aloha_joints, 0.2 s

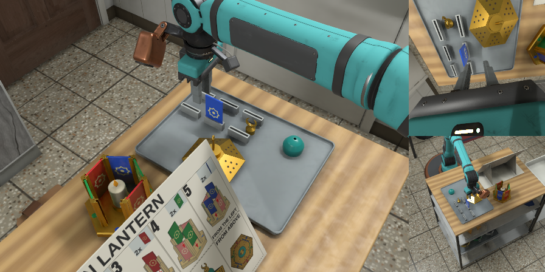R joints -10 17 80 0 83 -15, 816 133 947, 0 0 -100, -42 91 0, 30. Base. Camera 259 492 1581, 54 -35 -77, -56 -83 -2
[-0.173, 0.290, 1.403, 0.004, 1.443, -0.258, 0.27, 0.000, 0.000, 0.000]

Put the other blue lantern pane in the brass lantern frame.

[-0.125, 0.290, 1.425, 0.004, 1.422, -0.244, 0.27, 0.000, 0.000, 0.000]
